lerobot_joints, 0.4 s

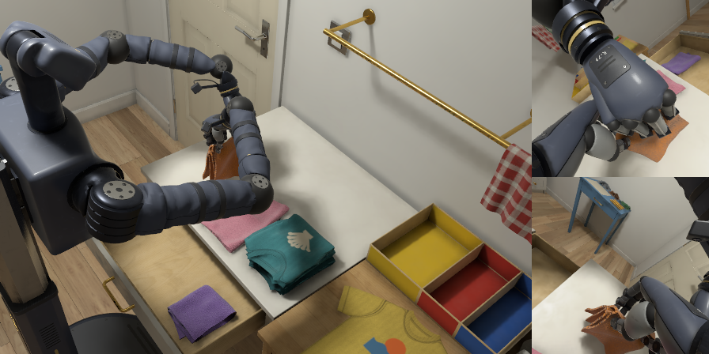R joints 72 14 -78 78 91 -62 -33, 523 81 977, 1 -1 -100, -1 100 -1, 8, tips 14 30 125, 21 54 125, 3 52 126, -13 49 123, -28 49 109. L joints 88 26 -103 64 -51 57 113, 606 78 976, 1 0 -100, 0 100 0, 6, tips 16 -34 124, 21 -56 126, 3 -55 127, -13 -47 121, -27 -49 109. Torso joints 752. Base. Camera -229 -979 2095, 49 53 -69, 77 -64 6
{"right_j1.pos": 72.4, "right_j2.pos": 13.8, "right_j3.pos": -78.3, "right_j4.pos": 77.7, "right_j5.pos": 90.8, "right_j6.pos": -61.8, "right_j7.pos": -33.5, "right_grip.pos": 8, "right_thumb_x.pos": 13.8, "right_thumb_y.pos": 29.9, "right_thumb_z.pos": 124.6, "right_index_x.pos": 21.3, "right_index_y.pos": 53.6, "right_index_z.pos": 125.3, "right_middle_x.pos": 3.2, "right_middle_y.pos": 52.4, "right_middle_z.pos": 126.2, "right_ring_x.pos": -13.1, "right_ring_y.pos": 49.4, "right_ring_z.pos": 122.9, "right_little_x.pos": -27.9, "right_little_y.pos": 48.7, "right_little_z.pos": 108.8, "left_j1.pos": 87.8, "left_j2.pos": 25.8, "left_j3.pos": -102.8, "left_j4.pos": 63.5, "left_j5.pos": -51.0, "left_j6.pos": 57.5, "left_j7.pos": 113.3, "left_grip.pos": 7, "left_thumb_x.pos": 16.2, "left_thumb_y.pos": -34.1, "left_thumb_z.pos": 124.3, "left_index_x.pos": 20.7, "left_index_y.pos": -55.7, "left_index_z.pos": 126.1, "left_middle_x.pos": 3.3, "left_middle_y.pos": -55.5, "left_middle_z.pos": 127.1, "left_ring_x.pos": -12.7, "left_ring_y.pos": -47.2, "left_ring_z.pos": 121.1, "left_little_x.pos": -27.5, "left_little_y.pos": -49.0, "left_little_z.pos": 109.1, "t1.pos": 752.2, "forward.pos": 0.0, "left.pos": 0.0, "turn_left.pos": 0.0}

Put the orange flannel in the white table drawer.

{"right_j1.pos": 72.3, "right_j2.pos": 13.7, "right_j3.pos": -78.4, "right_j4.pos": 77.7, "right_j5.pos": 90.7, "right_j6.pos": -61.7, "right_j7.pos": -33.3, "right_grip.pos": 0, "right_thumb_x.pos": 16.9, "right_thumb_y.pos": 53.7, "right_thumb_z.pos": 116.5, "right_index_x.pos": 19.8, "right_index_y.pos": 42.7, "right_index_z.pos": 121.0, "right_middle_x.pos": 4.7, "right_middle_y.pos": 44.6, "right_middle_z.pos": 122.1, "right_ring_x.pos": -12.6, "right_ring_y.pos": 47.2, "right_ring_z.pos": 122.0, "right_little_x.pos": -27.9, "right_little_y.pos": 48.7, "right_little_z.pos": 108.8, "left_j1.pos": 87.8, "left_j2.pos": 25.7, "left_j3.pos": -102.8, "left_j4.pos": 63.4, "left_j5.pos": -51.1, "left_j6.pos": 57.4, "left_j7.pos": 113.3, "left_grip.pos": 0, "left_thumb_x.pos": 17.1, "left_thumb_y.pos": -55.7, "left_thumb_z.pos": 116.4, "left_index_x.pos": 19.8, "left_index_y.pos": -41.9, "left_index_z.pos": 120.8, "left_middle_x.pos": 4.4, "left_middle_y.pos": -44.7, "left_middle_z.pos": 122.2, "left_ring_x.pos": -12.7, "left_ring_y.pos": -47.7, "left_ring_z.pos": 121.1, "left_little_x.pos": -27.5, "left_little_y.pos": -48.9, "left_little_z.pos": 109.1, "t1.pos": 752.2, "forward.pos": -25.3, "left.pos": 0.0, "turn_left.pos": 0.0}
